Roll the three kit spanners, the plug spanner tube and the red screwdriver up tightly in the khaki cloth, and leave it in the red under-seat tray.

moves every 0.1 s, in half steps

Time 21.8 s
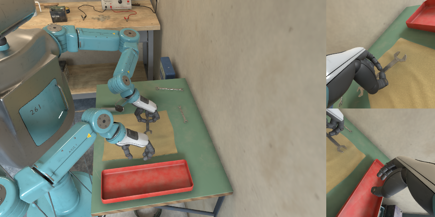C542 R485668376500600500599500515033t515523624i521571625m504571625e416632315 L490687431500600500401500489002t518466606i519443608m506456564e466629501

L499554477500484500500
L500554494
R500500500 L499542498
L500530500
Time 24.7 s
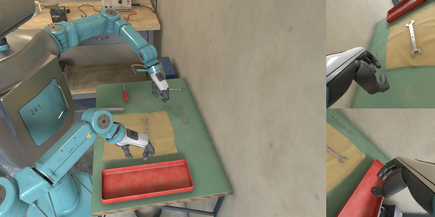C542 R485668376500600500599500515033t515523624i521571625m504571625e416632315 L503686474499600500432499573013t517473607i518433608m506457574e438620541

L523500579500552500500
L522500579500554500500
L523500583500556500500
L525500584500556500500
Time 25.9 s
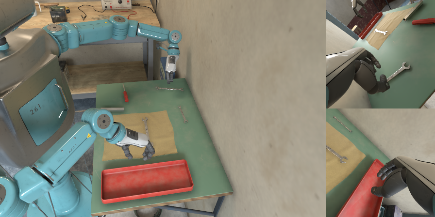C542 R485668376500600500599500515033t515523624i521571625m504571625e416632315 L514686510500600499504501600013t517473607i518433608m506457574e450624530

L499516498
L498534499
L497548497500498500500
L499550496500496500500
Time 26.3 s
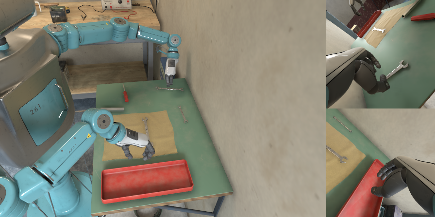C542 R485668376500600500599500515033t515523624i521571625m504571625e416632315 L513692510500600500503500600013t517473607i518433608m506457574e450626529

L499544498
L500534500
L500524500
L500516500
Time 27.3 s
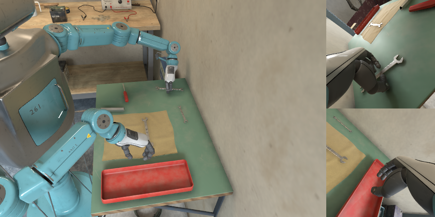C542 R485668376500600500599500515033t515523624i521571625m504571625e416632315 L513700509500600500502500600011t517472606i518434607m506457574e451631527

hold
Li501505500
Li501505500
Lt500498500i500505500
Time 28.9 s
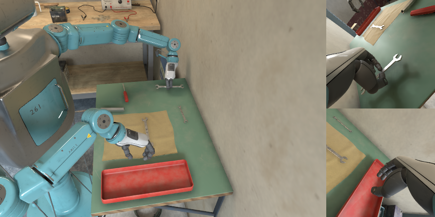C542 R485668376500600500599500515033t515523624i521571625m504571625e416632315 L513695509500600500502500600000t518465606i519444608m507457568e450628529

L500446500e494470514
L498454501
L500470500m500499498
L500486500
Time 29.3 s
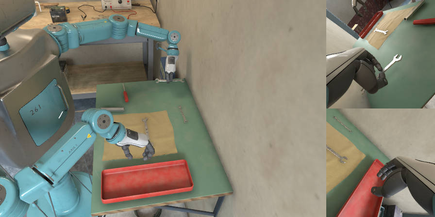C542 R485668376500600500599500515033t515523624i521571625m504571625e416632315 L513686509500600500502500600000t518465606i519445608m507456565e449623532

hold
L500500500
hold
L497500488500492500500
L490500465500478500500
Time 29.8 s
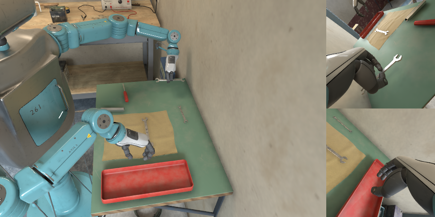C542 R485668376500600500599500515033t515523624i521571625m504571625e416632315 L513685509500600500500500600000t518465606i519445608m507456564e448623533

L483500442500464500500
L477500423500452500500
L473500410500444500500
L472498406500440500500
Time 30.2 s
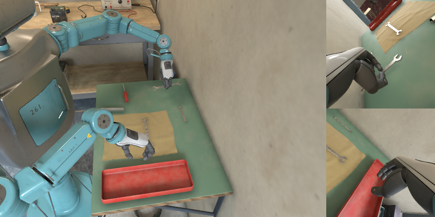C542 R485668376500600500599500515033t515523624i521571625m504571625e416632315 L509686494500600501467499594000t518465606i519445608m507456564e439621540

L473498408500442500500
L474498414498448499500
L476500419498450499500e507492496
L477500423498450501500
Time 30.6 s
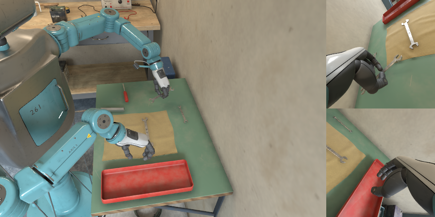C542 R485668376500600500599500515033t515523624i521571625m504571625e416632315 L503686475500600501433499575000t518465606i519445608m507456564e438619542

L478498421498450501500
L477500417498448501500
L478500411499442498500
L476500407499438498500
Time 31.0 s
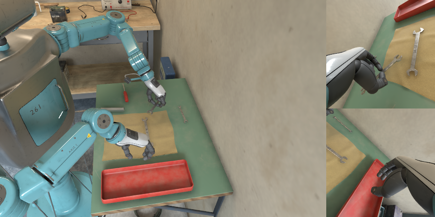C542 R485668376500600500599500515033t515523624i521571625m504571625e416632315 L498686458499600501410499544000t518465606i519445608m507456564e447621534

L476496405498438499500
L474498406498440499500
L473500408500440500500i501505496
L477514421500448500500
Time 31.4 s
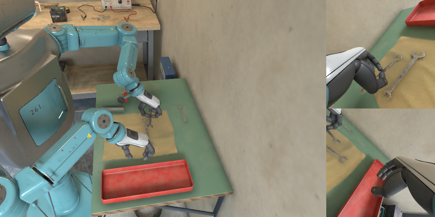C542 R485668376500600500599500515033t515523624i521571625m504571625e416632315 L493685437500600500400500502000t518465606i519445608m507456564e463627511

L482536441500460500500
L490550465500476500500
L496552487
L499542498
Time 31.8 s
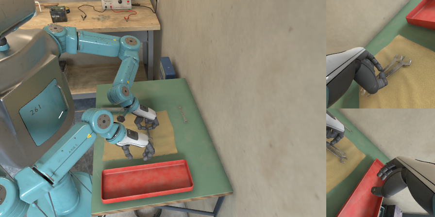C542 R485668376500600500599500515033t515523624i521571625m504571625e416632315 L490694429500600500402500482000t518465606i519445608m507456564e466635497

L501530502
L501516502
hold
L500502500
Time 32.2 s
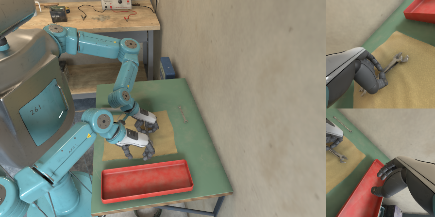C542 R485668376500600500599500515033t515523624i521571625m504571625e416632315 L490698429500600500402500482000t518466607i519445607m507456564e465637497

hold
Lt500497499
Lt500498499i500502499
L500502500t500500499i500500501
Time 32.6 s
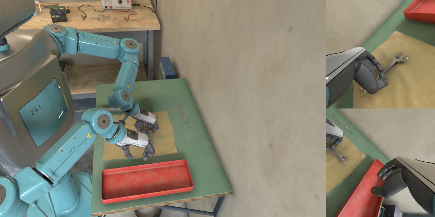C542 R485668376500600500599500515033t515523624i521571625m504571625e416632315 L490699429500600500402500482000t518466607i519445607m507456564e465637497

Lt500501500i500499500
Lt500502500i500498500
L500502500t500503501i500497500
Lt500504500i499493500m500500502
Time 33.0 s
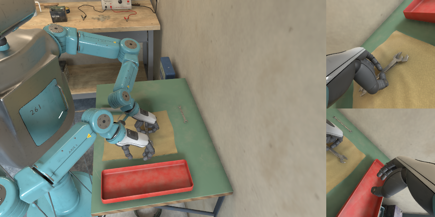C542 R485668376500600500599500515033t515523624i521571625m504571625e416632315 L490699429500600500402500482004t518468607i519443607m507456564e465637497

L500486500t500506499i499490500m500501505e504486499
L500462500t500503499i499492500m500501507
L511444509m500500506
L527438519500498500500m500500505
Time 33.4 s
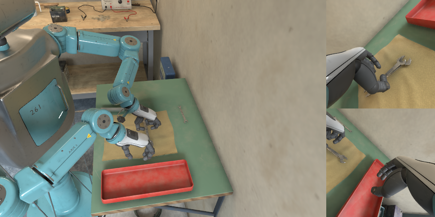C542 R485668376500600500599500515033t515523624i521571625m504571625e416632315 L491692429500600500402500482012t518473606i518434607m507457571e466633498

L552454541
L581478561500496500500
L599496575500494500500e487480548
L603500578e487480541
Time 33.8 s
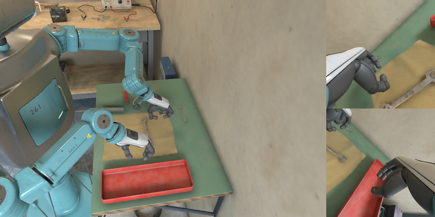C542 R485668376500600500599500515033t515523624i521571625m504571625e416632315 L506686441500600500402500479012t518472606i518434607m507457574e464628507

L600500577500496500500
L597500573500496500500
L583500561499496498500
L562500546
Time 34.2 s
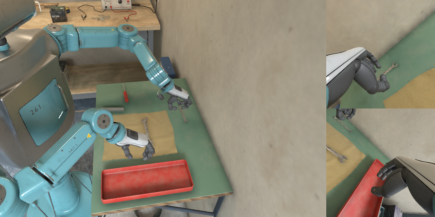C542 R485668376500600500599500515033t515523624i521571625m504571625e416632315 L526686456499600500403499477012t518472606i518434607m507457574e462626511

L535500527
L514500511
L502500501
hold
hold
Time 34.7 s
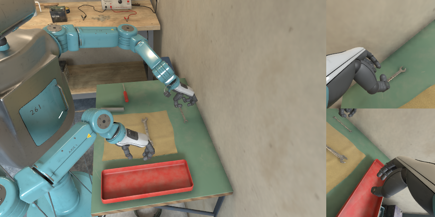C542 R485668376500600500599500515033t515523624i521571625m504571625e416632315 L531686460500600500403500476012t518472606i518434607m507457574e462626512

L500510500
L500526500500498500500
L500542500
L500552500e503516489
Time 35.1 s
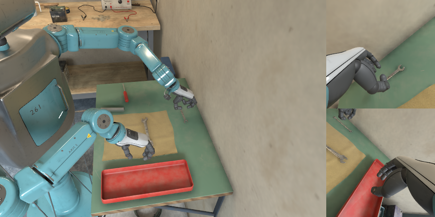C542 R485668376500600500599500515033t515523624i521571625m504571625e416632315 L531691460500600500403500476012t518472606i518434607m507457574e462629511

L500548500
L500536500
L500528500
L500520500
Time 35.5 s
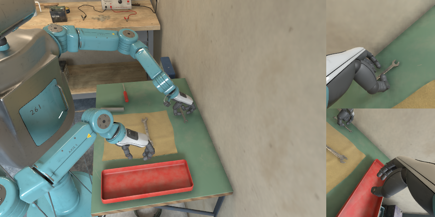C542 R485668376500600500599500515033t515523624i521571625m504571625e416632315 L531699460500600500403500476012t518472606i518434607m507457574e462632509

L500512500
L500506500
hold
hold
Lt500497500i500503501
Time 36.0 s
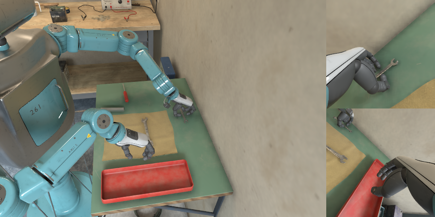C542 R485668376500600500599500515033t515523624i521571625m504571625e416632315 L531701460500600500403500476012t518472606i518434607m507457574e462632509

Lt500495501i500504501
Lt500495500
Li500505500
Li501505500
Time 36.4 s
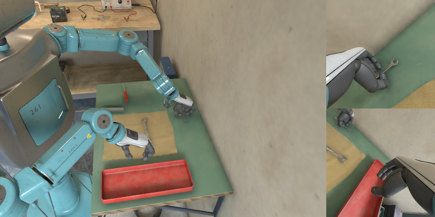C542 R485668376500600500599500515033t515523624i521571625m504571625e416632315 L531701460500600499403500476004t518467606i518439607m507457574e462632509

Lt500499500
Lt500498500i501504500
Lt500497500i500504500
Lt500497500i500504501
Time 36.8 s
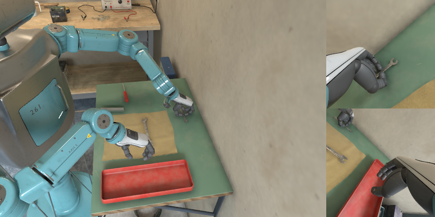C542 R485668376500600500599500515033t515523624i521571625m504571625e416632315 L531701460501600499403500476000t518465606i519444607m507457574e462632509

Lt500497500i500504501
Lt500501500i500500499
Lt500499498i500502498m500500499
L498502501t500498498m500500497
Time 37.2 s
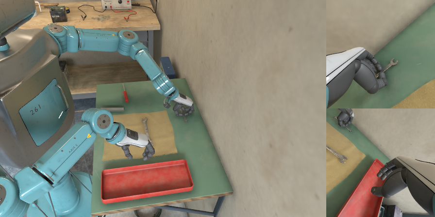C542 R485668376500600500599500515033t515523624i521571625m504571625e416632315 L531701460500600500403500476000t518465606i519445607m507457573e462632509

L498494501t500497499i500503499
L500486500m500500497
L502476499i501503499m500500497
L500466500t501496499i501504499m500500497
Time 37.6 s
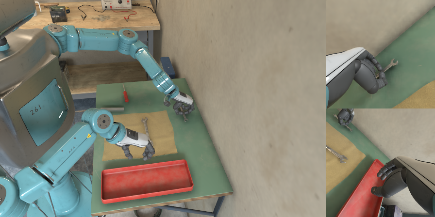C542 R485668376500600500599500515033t515523624i521571625m504571625e416632315 L531697460500600500403500476000t517464606i519445608m507457569e462631510

L500452500m500500497
L500446500m500500497
L500452500i500504498m500500497
L500462500
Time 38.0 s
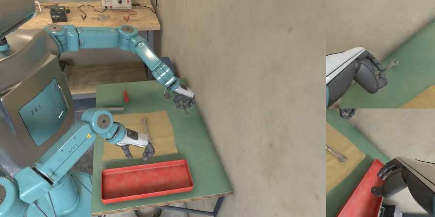C542 R485668376500600500599500515033t515523624i521571625m504571625e416632315 L531687460500600500403500476000t518464607i519445608m507456565e462627511

L500480500m500499498
hold
hold
L497500497
L481500485
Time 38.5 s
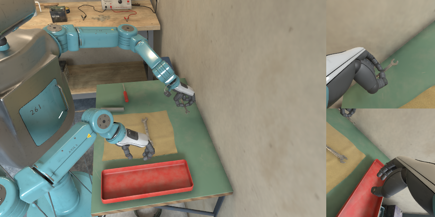C542 R485668376500600500599500515033t515523624i521571625m504571625e416632315 L531685460500600500403500476000t518464607i519445608m507456564e462626512

L460500470500502500500e503492497
L435500450500504500500
L417498437501504502500
L405500428501504502500
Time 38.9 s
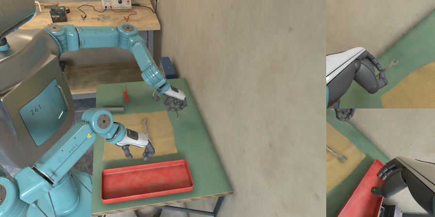C542 R485668376500600500599500515033t515523624i521571625m504571625e416632315 L518685450500600500403500478000t518465607i519445608m507456564e463626511

L402500425500504500500
L400502423500506500500e514510456
L405504426e516508449
L422518440501504502500
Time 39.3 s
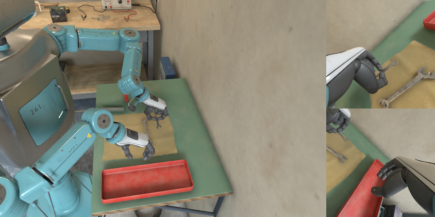C542 R485668376500600500599500515033t515523624i521571625m504571625e416632315 L498685434501600500402501481000t518465607i519445608m507456564e466628502

L444536458
L471548479
L491546492
L499536498
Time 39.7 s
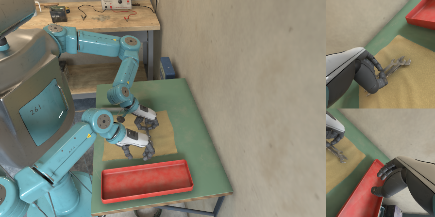C542 R485668376500600500599500515033t515523624i521571625m504571625e416632315 L490694428500600500402500482000t518465607i519445608m507456564e466634496

L501524502
L502512501
hold
hold
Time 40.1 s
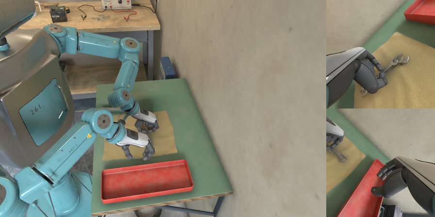C542 R485668376500600500599500515033t515523624i521571625m504571625e416632315 L490697428500600500402500482000t518465607i519445608m507456564e466636496

hold
L500502500t500498499i500502499
Lt499500500i500501500
Lt500501500i500499500
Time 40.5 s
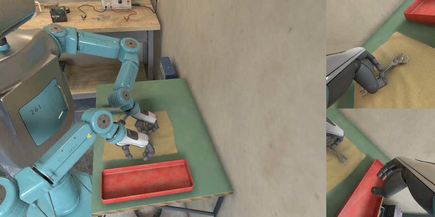C542 R485668376500600500599500515033t515523624i521571625m504571625e416632315 L490698428500600500402500482000t518465607i519445608m507456564e466636496

Lt500502500i500498500
Lt501503501i500497500
L500498500t500505501i499493500m500500502
L500478500t500508500i499490499m500501505
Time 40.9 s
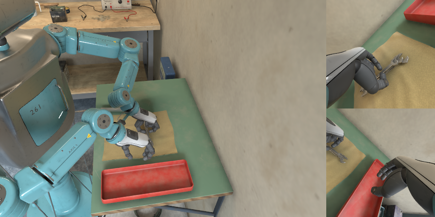C542 R485668376500600500599500515033t515523624i521571625m504571625e416632315 L490697428500600500402500482006t518469607i518440608m507456565e466636496

L500454500t499506500m500500506e506476505
L500444500t499503499i499495500m499500506e507468504
L500450500m499500505e506472505
L500470500e502482501
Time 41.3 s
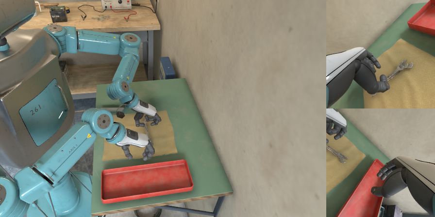C542 R485668376500600500599500515033t515523624i521571625m504571625e416632315 L490687428500600500402500482013t517473607i517433608m506456572e467631497

L500488500m500500502
hold
Lm500500501
hold
Lt501502504i500496506m500500504
Lt501512514i498485515m499496521
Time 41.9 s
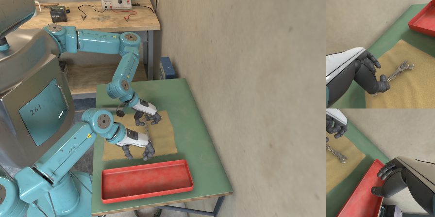C542 R485668376500600500599500515033t515523624i521571625m504571625e416632315 L490686428500600500402500482014t517473607i517432610m506457575e467630497

Lt500525517i500472516m498475542
Lt499533512i504468508m498452544
Lt500526504i503481502m499443529
Lt498514499i504491499
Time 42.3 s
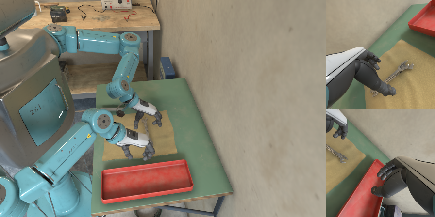C542 R485668376500600500599500515033t515523624i521571625m504571625e416632315 L490686428500600500402500482086t517506625i519397625m504414625e467630497

Lt498506498i502497499m500480500
Lt498503499m500493499
Lt499497501i501499500m500500499
L490500507500510500500t500489501i501504500m500507500
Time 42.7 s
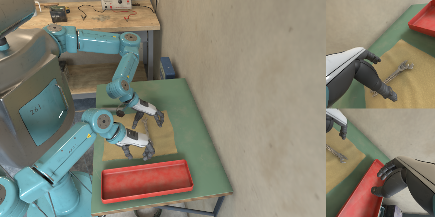C542 R485668376500600500599500515033t515523624i521571625m504571625e416632315 L490686428500600500402500482096t515511623i521398626m504394625e467630497

L476500518500526500500t500485501i500509500m500512500
L465500529500540500500t500488500i500511500m500513500
L456500536500548500500t500490499i500510499m500512500
L451500540500554500500t500488500i500510500m500512500
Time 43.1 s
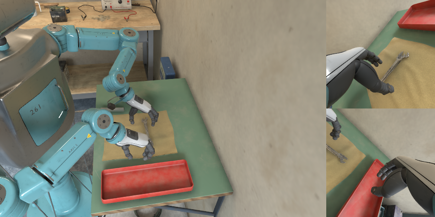C542 R485668376500600500599500515033t515523624i521571625m504571625e416632315 L483686434500600500400500508071t515495624i521410626m504409625e463628509

L449502540500556500500t500486500i500511500m500512500
L449500540500556500500t500487500i500512500m500512500e452480585
L449500540500556500500t500490500i500512500m500512500
L449500540501554502500t500499500i500502500m500501500
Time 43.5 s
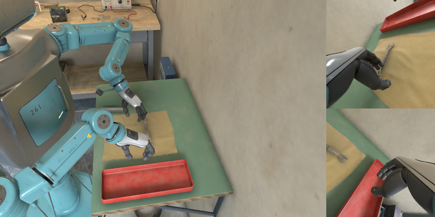C542 R485668376500600500599500515033t515523624i521571625m504571625e416632315 L472686442501600500412501548041t515480624i521425626m504424625e453625527

L449500540501554502500t500503500i500501500m500501500
L449502540501556502500t500498500i500503500m500504500
L462502532500548500500t500492499i500507499m500504500
L482500516500526500500t499500500i500501500m500501500
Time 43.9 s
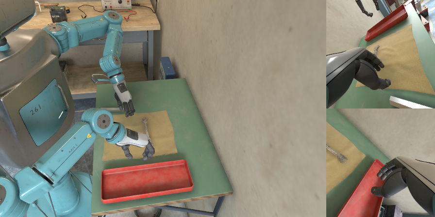C542 R485668376500600500599500515033t515523624i521571625m504571625e416632315 L462686450500600500437500577035t515478624i521429625m504428625e439622540

Lt499500500i500501500m500501500
Lt500492498i500506499m500504499
Lt501500500i500501500m500501500
Lt500501500
